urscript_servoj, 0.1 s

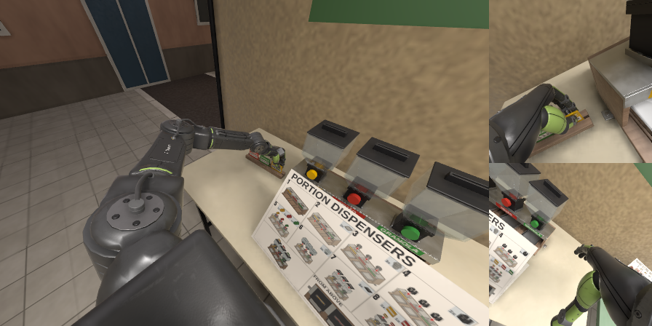R joints 117 88 -83 141 88 -88 53, 330 -297 329, 0 0 -100, 100 1 0, 96, tips 15 -26 115, 21 120 115, 4 120 116, -13 121 113, -28 116 93. L joints 72 60 -95 79 72 -26 37, 594 361 59, 10 -22 -97, -99 -6 -9, 0, tips 15 -40 124, 24 -53 126, 5 -54 125, -10 -40 61, -21 -40 55. Torso joints 401. Base. Head 47 43. Camera 78 61 615, 50 53 -68, 73 -68 0
servoj([2.0446, 1.5353, -1.4454, 2.4585, 1.5378, -1.5418, 0.9208]) # right
rq_move(0) # right
set_thumb([0.015, -0.026, 0.115]) # right
set_index([0.021, 0.120, 0.115]) # right
set_middle([0.004, 0.120, 0.116]) # right
set_ring([-0.013, 0.121, 0.113]) # right
set_little([-0.028, 0.116, 0.093]) # right
servoj([1.2622, 1.0534, -1.6515, 1.3753, 1.2529, -0.4485, 0.6411]) # left
rq_move(255) # left
set_thumb([0.015, -0.040, 0.124]) # left
set_index([0.024, -0.053, 0.126]) # left
set_middle([0.005, -0.054, 0.125]) # left
set_ring([-0.010, -0.040, 0.061]) # left
set_little([-0.021, -0.040, 0.055]) # left
set_torso([0.401])
set_base([0.000, 0.000, 0.0000])
set_head([0.8177, 0.7511])

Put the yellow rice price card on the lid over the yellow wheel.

set_little([-0.029, 0.118, 0.091]) # right
servoj([1.2707, 1.0581, -1.6477, 1.3849, 1.2534, -0.4608, 0.6421]) # left
set_thumb([0.017, -0.056, 0.117]) # left
set_index([0.021, -0.044, 0.122]) # left
set_middle([0.005, -0.046, 0.121]) # left
set_ring([-0.010, -0.040, 0.060]) # left
set_little([-0.021, -0.040, 0.053]) # left
set_base([0.000, 0.000, 0.0002])
